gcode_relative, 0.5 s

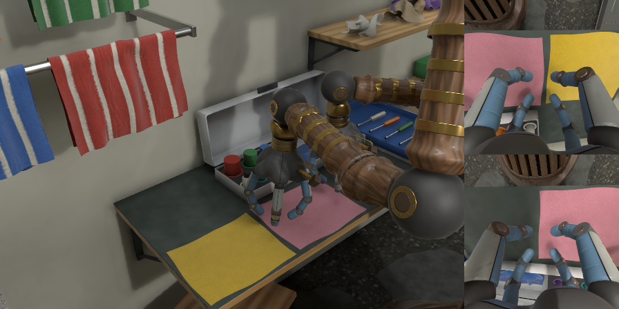R 392 106 838, 1 -12 -99, 71 70 -8, 58, tips 0 -39 179, 39 0 179, 0 38 179, -39 0 179. L 393 333 837, 1 12 -99, -70 71 8, 57, tips 0 38 179, 38 0 179, 0 -38 179, -39 0 179. Base. Camera -261 929 1541, 70 -50 -52, -60 -80 -5

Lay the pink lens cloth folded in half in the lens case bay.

T1 G91 G1 X-1.4 Y-1.7 Z-17.6 A-0.3 B0.6 C0.0 S58.2
T2 G91 G1 X0.2 Y-1.5 Z-16.8 A0.4 B0.6 C0.5 S56.9
